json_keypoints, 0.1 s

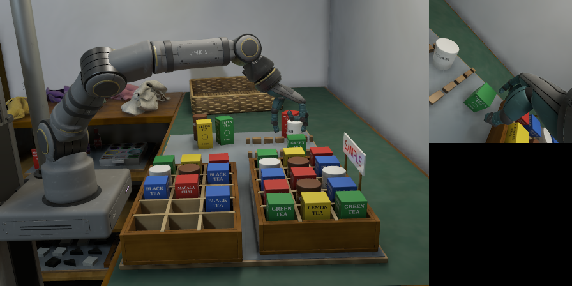R 623 -33 117, 0 0 -100, 100 -2 0, 34, tips 13 8 104, 13 71 105, 5 37 62. Base. Camera 477 -1046 415, -3 95 -31, 100 2 -4
{"arm": {"points": [623.5, -32.9, 236.6, 596.3, -32.2, 116.7, 650.0, -33.1, 116.6], "thumb": [12.8, 7.6, 104.4], "index": [12.7, 71.1, 105.3], "middle": [5.4, 36.8, 61.9]}, "base": [0.0, 0.0, 0.000]}

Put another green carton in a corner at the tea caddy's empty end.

{"arm": {"points": [640.3, -15.5, 228.8, 613.7, -15.0, 108.7, 667.4, -15.9, 108.8], "thumb": [12.9, 7.7, 104.4], "index": [12.7, 70.9, 105.3], "middle": [5.4, 36.8, 61.5]}, "base": [0.0, 0.1, 0.000]}
